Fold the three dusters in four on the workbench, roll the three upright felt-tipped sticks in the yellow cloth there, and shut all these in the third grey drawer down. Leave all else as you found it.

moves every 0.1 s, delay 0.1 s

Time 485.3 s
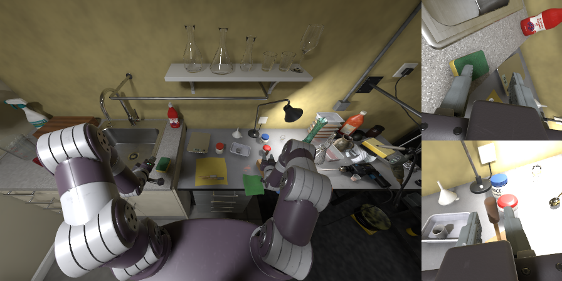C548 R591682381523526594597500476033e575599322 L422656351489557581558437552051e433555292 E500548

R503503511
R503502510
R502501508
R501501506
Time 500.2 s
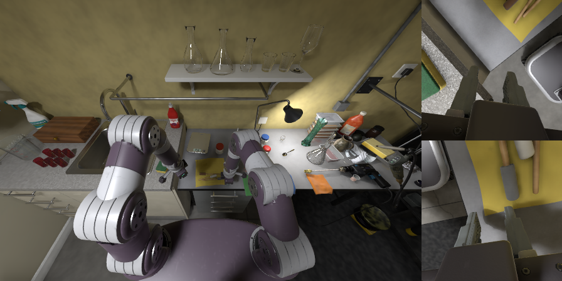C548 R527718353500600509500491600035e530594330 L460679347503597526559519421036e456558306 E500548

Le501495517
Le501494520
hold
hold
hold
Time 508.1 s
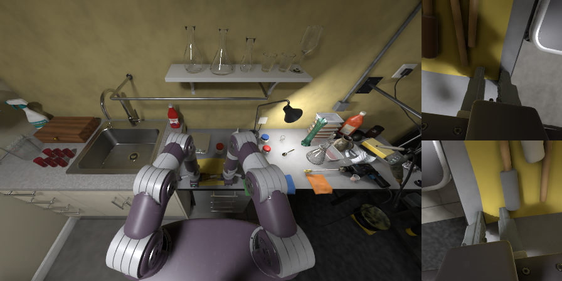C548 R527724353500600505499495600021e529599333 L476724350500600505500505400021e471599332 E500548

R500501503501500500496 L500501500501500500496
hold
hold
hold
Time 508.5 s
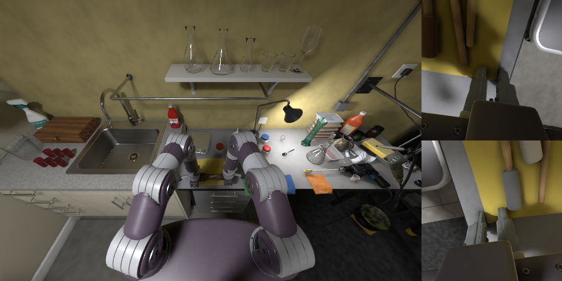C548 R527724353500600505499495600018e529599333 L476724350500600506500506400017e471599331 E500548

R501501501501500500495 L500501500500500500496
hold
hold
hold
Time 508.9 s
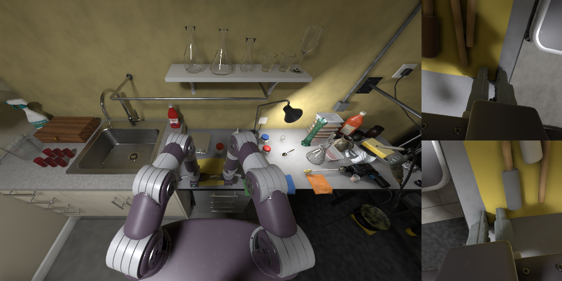C548 R527724353500600506499494600013e530599333 L476724350500600506500506400013e471599332 E500548

R501501502500500500495 L501501499500500500495
hold
R501501500500501500497 L500500500500500500497
hold
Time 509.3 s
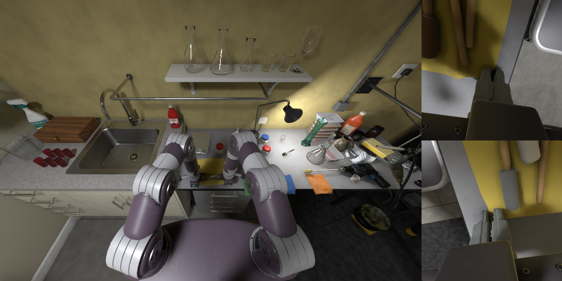C548 R527724354500600506499494600007e530599333 L476724350500600505500505400006e471599331 E500548

L500500499
hold
hold
hold
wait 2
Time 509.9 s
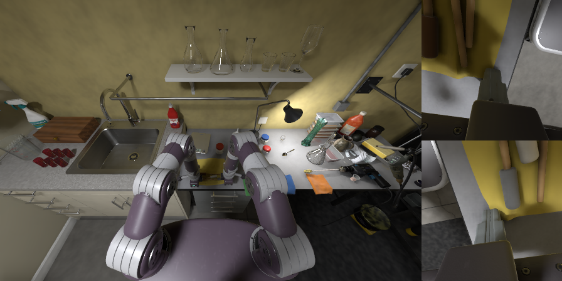C548 R527724354500600506500494600000e530599333 L476724350500600506500506400000e471599331 E500548

hold
hold
hold
hold
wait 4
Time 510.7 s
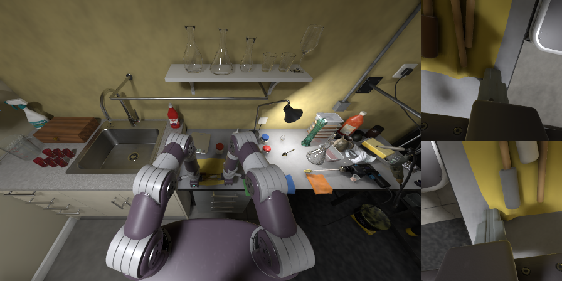C548 R527724354500600506500494600000e530599333 L476724350500600506500506400000e471599331 E500548

hold
hold
hold
hold
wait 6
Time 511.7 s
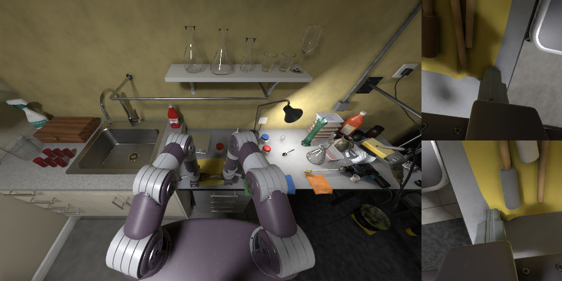C548 R527724354500600506500494600000e530599333 L476724350500600506500506400000e471599331 E500548

hold
hold
hold
hold
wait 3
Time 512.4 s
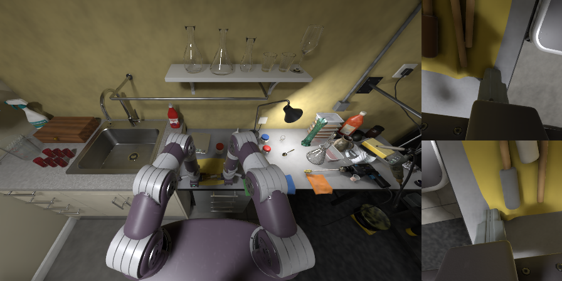C548 R527724354500600506500494600000e530599333 L476724350500600506500506400000e471599331 E500548

hold
hold
hold
hold
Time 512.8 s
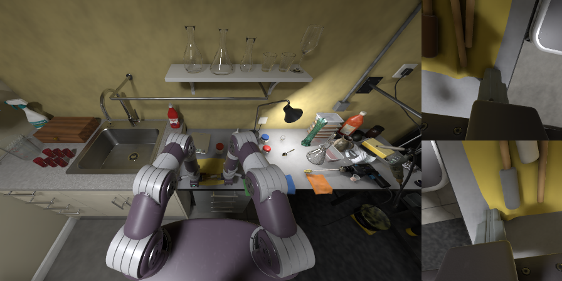C548 R527724354500600506500494600000e530599333 L476724350500600506500506400000e471599331 E500548

hold
hold
hold
hold
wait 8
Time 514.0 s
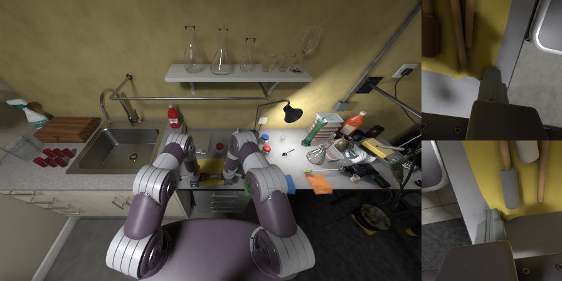C548 R527724354500600506500494600000e530599333 L476724350500600506500506400000e471599331 E500548

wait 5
R500498499 L500497499
R500494499499500500516 L499494499499500500516
R500492500498500500500 L499493500498500500500
R500493501498500500540 L499494501498500500540
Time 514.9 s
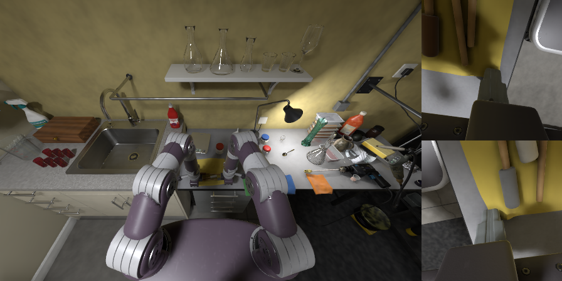C548 R527723353500600505500495600006e530598333 L475723350500600505500505400000e471597331 E500548

R500495503497500500532 L499495503498500500532
R499496505497500500500 L499496504497499500500
R499497504 L500498503
L500499501
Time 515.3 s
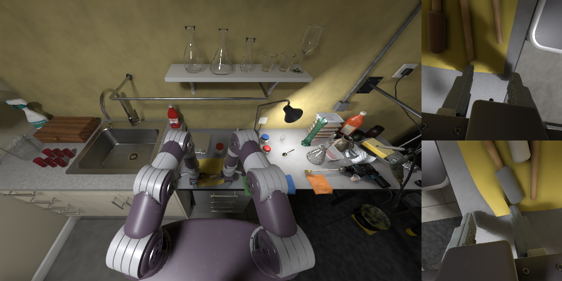C548 R527721355500600501500499600048e530597333 L475721351500600501501501400048e470596332 E500548

hold
hold
hold
hold
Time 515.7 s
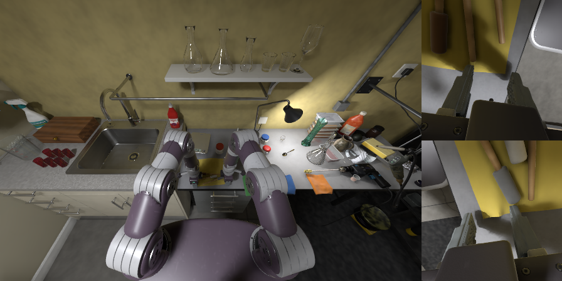C548 R527721355500600501500499600048e530597333 L475721352500600500501500400048e470596332 E500548

L502498497
R501499500 L504497495499500500500
R501499501 L507497493497501500500
R501499502 L509497491496501500500
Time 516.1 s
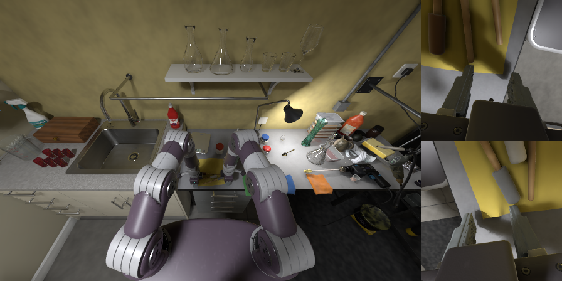C548 R527721355500600501500499600048e530597333 L476720351500600500501500400048e471596332 E500548

L510497489497500500500
R500500500 L511498487497500500500
R500501499 L512499486497500500500
R500502499 L513500486497500499500
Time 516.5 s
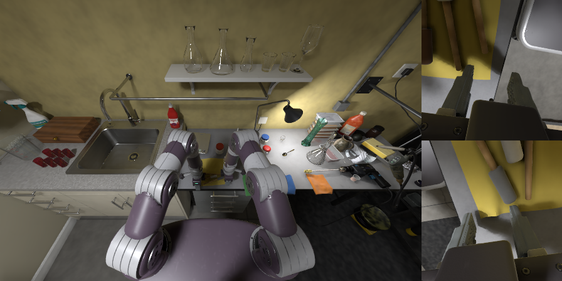C548 R527721356500600501500499600048e531597333 L480719346500600495500495400048e474595331 E500548

R500502499 L512500486497500499500
R500503499 L510501488497500500500
R500503499 L507502491
R500504499 L504503494499500500500
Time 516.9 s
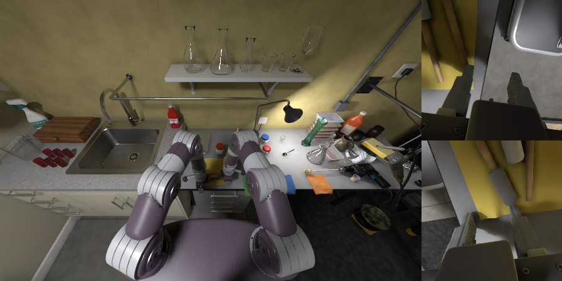C548 R527722356500600501500499600048e531598334 L485720341500600491500491400048e478595329 E500548

R499504499 L502504497
R499504499 L501505498
L500503499
R500500499
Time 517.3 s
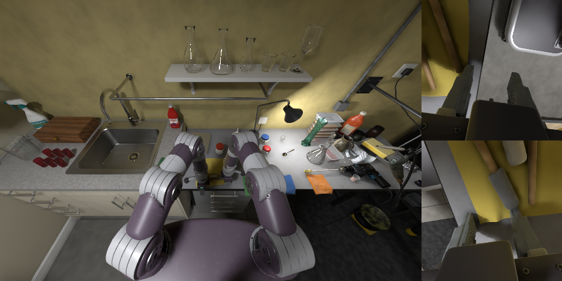C548 R527724356500600501500499600048e530600334 L487722340500599489500489401048e480597329 E500548

hold
hold
L500501503502500500500
L500502506504500500500
L500501506
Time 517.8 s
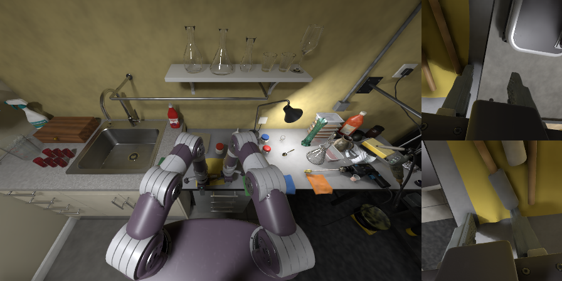C548 R527724357500600501500499600048e530600334 L487722340500600491500491400048e480598330 E500548

L499500506502500500500
L499500507502500500500
L500500507
L500499508501500500500
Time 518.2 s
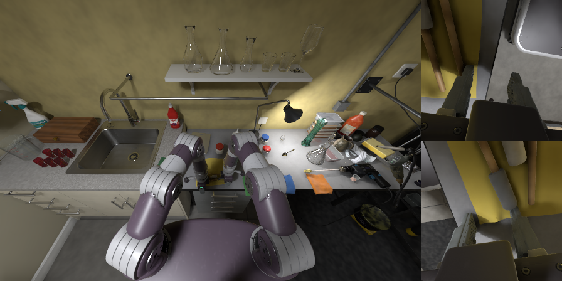C548 R527724356500600501500499600048e530600334 L486723344500600494500494400048e479598330 E500548

L500499508502500500500
hold
L500499501
hold
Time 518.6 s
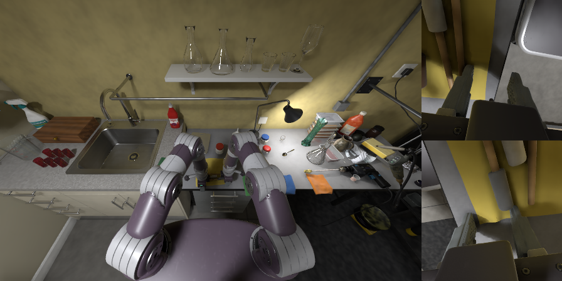C548 R527724356500600501500499600048e530600334 L487723347500600496500496400048e479599330 E500548

hold
L500500505
L500500512
L499499513
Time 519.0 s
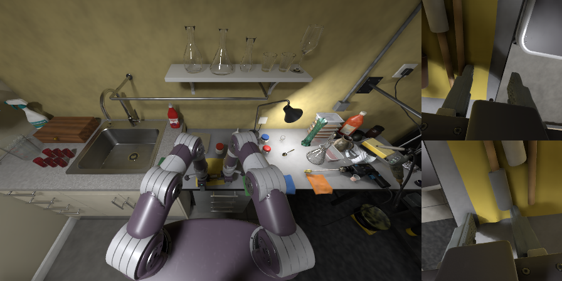C548 R527724357500600501500499600048e530600334 L487723348500600496500496400048e479599331 E500548

L499499510501500500500
L500499506
L500499504
L498499501501500500500
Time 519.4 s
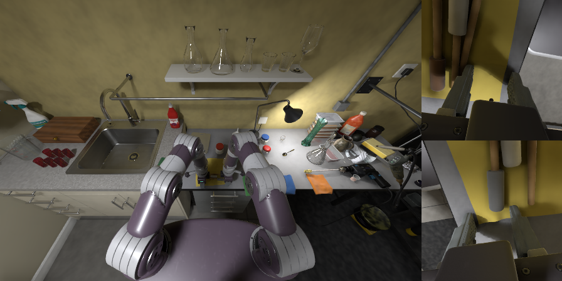C548 R527724356500600501500499600048e530600334 L487723353500600496500496400048e478600331 E500548

L495499499
L493498498502500500500
L491499498
L491499498
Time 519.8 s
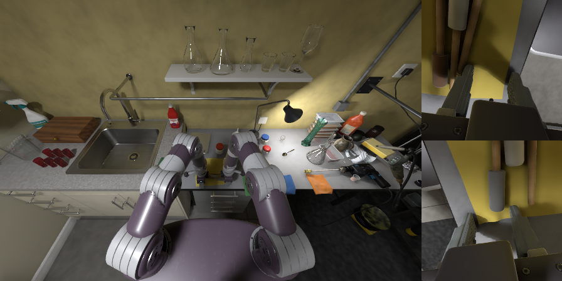C548 R527724356500600501500499600048e530600334 L485723353500600498500498400048e477600331 E500548

L491499499501500500500
L491499499
L491499498501500500500
L490499498
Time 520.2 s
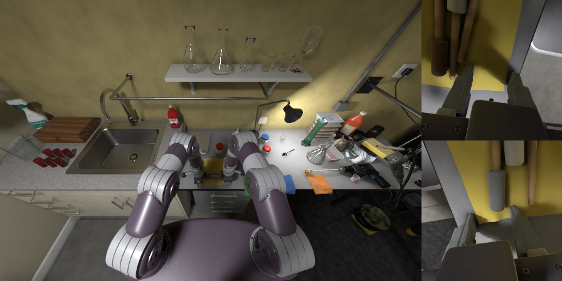C548 R527724356500600501500499600048e530600334 L481723353500600499500499400048e474599332 E500548

L491500499501500500500
L495500500
hold
hold
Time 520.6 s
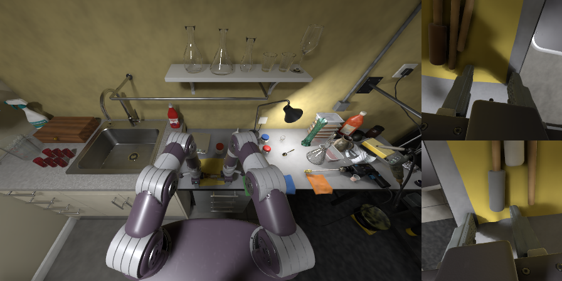C548 R527724356500600501500499600048e531600334 L477723353501600501500501400048e472599333 E500548

R500496499 L500500499
R500493498 L500501499
R500490498499500500500 L500502499
R500490497 L500502499
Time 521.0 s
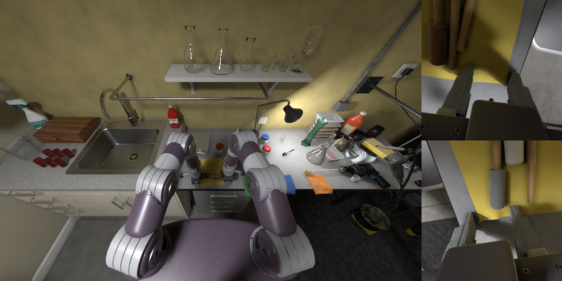C548 R527722356500600501500499600048e530599334 L477724352500600501500501400048e472599332 E500548

R500493492498500500500
R500497487
R500498482498500500500
R499499479498500500500
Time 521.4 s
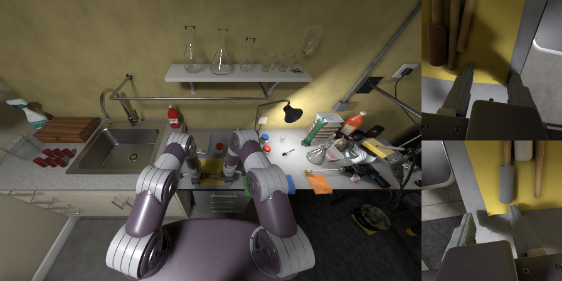C548 R527720352500600499500501600048e530596333 L477724353500600501500501400048e472600333 E500548

R498499484498500500500
R496500490
R491500493
R486500496
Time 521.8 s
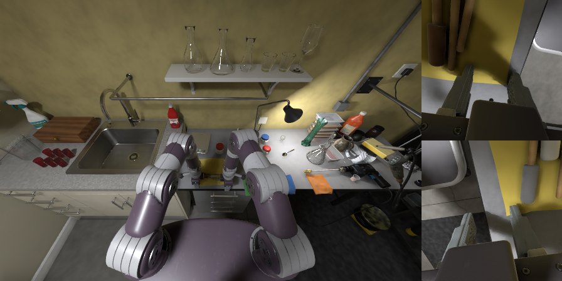C548 R525720346500600496500504600048e529595332 L477724353500600501500501400048e472600333 E500548

R482501497
R481503497
R483503498
R487503500
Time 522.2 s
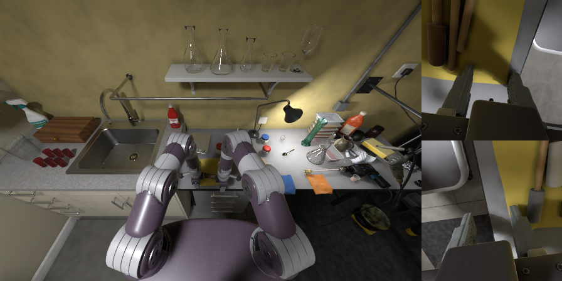C548 R518721345500600496500504600048e523596331 L477724353500600501500501400048e472600333 E500548

R492504500
R496504500
R498502500
hold
